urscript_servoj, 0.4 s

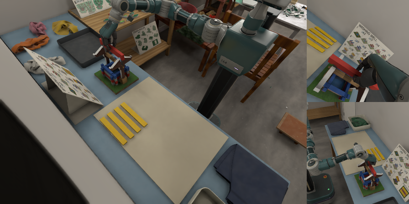R joints 82 91 -66 86 93 -69 -5, 486 -539 252, 0 1 -100, 100 0 0, 4, tips 15 33 125, 15 61 126, 6 44 72, -10 40 64, -21 40 58. Torso joints 636. Base. Camera 902 149 835, -44 -36 -82, -69 72 6
servoj([1.4319, 1.5840, -1.1531, 1.5007, 1.6178, -1.2054, -0.0901])
rq_move(244)
set_thumb([0.015, 0.033, 0.125])
set_index([0.015, 0.061, 0.126])
set_middle([0.006, 0.044, 0.072])
set_ring([-0.010, 0.040, 0.064])
set_little([-0.021, 0.040, 0.058])
set_torso([0.636])
set_base([0.000, 0.000, 0.0000])

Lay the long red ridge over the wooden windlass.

servoj([1.4052, 1.5970, -1.1731, 1.5138, 1.6259, -1.1581, -0.0908])
rq_move(255)
set_thumb([0.015, 0.036, 0.124])
set_index([0.016, 0.058, 0.125])
set_middle([0.006, 0.043, 0.072])
set_little([-0.021, 0.040, 0.059])
set_base([0.000, 0.000, -0.0001])
